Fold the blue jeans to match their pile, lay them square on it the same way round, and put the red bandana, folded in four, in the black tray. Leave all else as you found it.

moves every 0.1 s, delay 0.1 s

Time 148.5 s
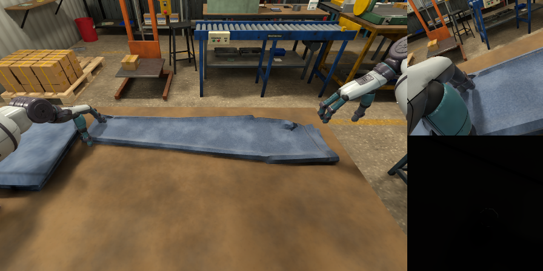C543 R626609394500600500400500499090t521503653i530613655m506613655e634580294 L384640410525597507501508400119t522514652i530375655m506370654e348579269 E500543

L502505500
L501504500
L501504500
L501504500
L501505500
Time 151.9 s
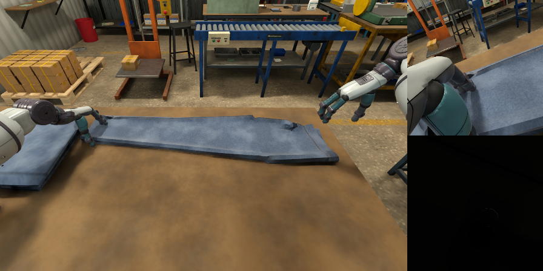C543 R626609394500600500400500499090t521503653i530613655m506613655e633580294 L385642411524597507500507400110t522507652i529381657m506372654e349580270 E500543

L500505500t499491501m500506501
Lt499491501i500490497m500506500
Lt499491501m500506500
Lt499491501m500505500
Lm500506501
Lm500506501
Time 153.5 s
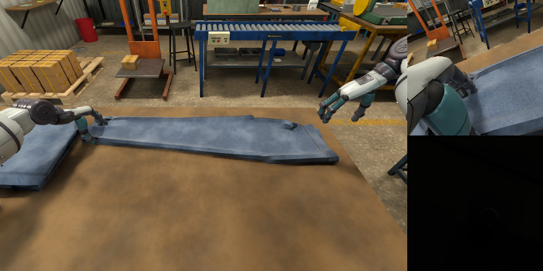C543 R626609394500600500400500499090t521503653i530613655m506613655e633580294 L385641411524597507500508400094t522496653i529376655m506387654e349580269 E500543

Lt499494500m500505500
Lm500505500
Lm500505500
Lt499494500m500505500
Lm500505500
Lt499494500m500505500
Lt499494500m500505500
Lm500505500
Lt499494500
Lm500505500
hold
Lt499495500m500505500
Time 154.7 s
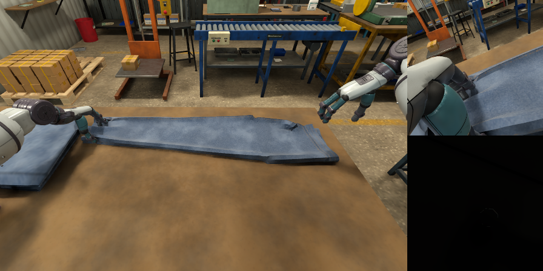C543 R626609394500600500400500499090t521503653i530613655m506613655e633580294 L385641411524597508500508400084t522490653i529376655m506395654e349580269 E500543

Lt499495501
Lm499505500
Lt500495500
Lt500497500m499505500
L499505500m500505500
Lt499496500
Lt499496500m499500500
L500505499m500499500
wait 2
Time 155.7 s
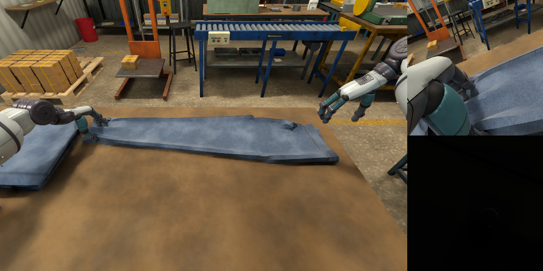C543 R626609394500600500400500499090t521503653i530613655m506613655e633580294 L385641411524597508500508400079t522486653i529376655m506397654e348580269 E500543

hold
Lt499497500
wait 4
Lt500496500i500499500m500502500
Lt500481498i500509502m500507499
Lt502467494i500519503m500512498
Lt502464492i500523503m500514498
Lt502473493i500520500m500515498
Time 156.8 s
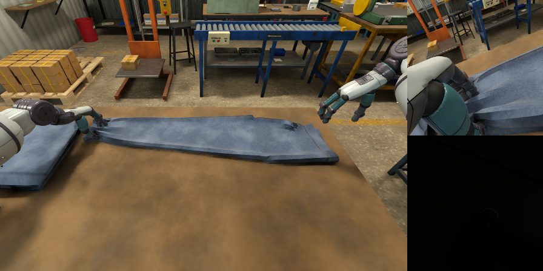C543 R626609394500600500400500499090t521503653i530613655m506613655e633580294 L385642411524597508500509400048t523464651i529389658m506402653e349580269 E500543

L499504499t501484495i500515497m500514498
Lt500490497i500511496m500513498
Lt500482495i500518494m500522498
hold
Lt500485495i500511497m500518497
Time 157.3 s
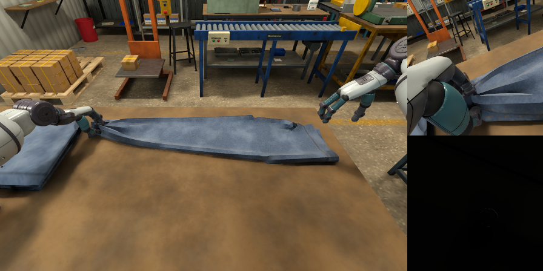C543 R626609394500600500400500499090t521503653i530613655m506613655e633580294 L385642411524597509500509400007t525443646i529413654m506418653e348580269 E500543

Lt500483493i500511497m500517496
Lt500482492i500512497m500517495
Lm500517495
Lt500480491i500513496m500518494
L499506499
L499501499498499502500m501518494
L500495499497499505500t500479490i501513497m501519494
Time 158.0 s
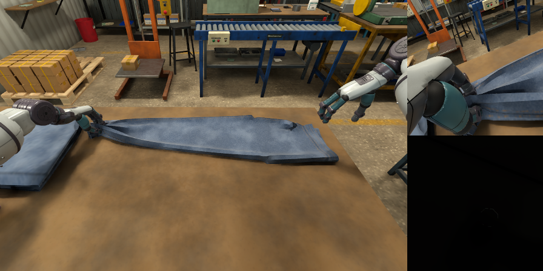C543 R626609394500600500400500499090t521503653i530613655m506613655e633580294 L385641411524597509500509400003t525442648i529415653m505423655e348580269 E500543

L502486500496499508500i501514496
R500500500 L505477500496499511500t501477489
L508469501496498513500i500515496m502518492
L511468500497499515500t500478489i500513496
L515468501497499517500t500478489i500514496
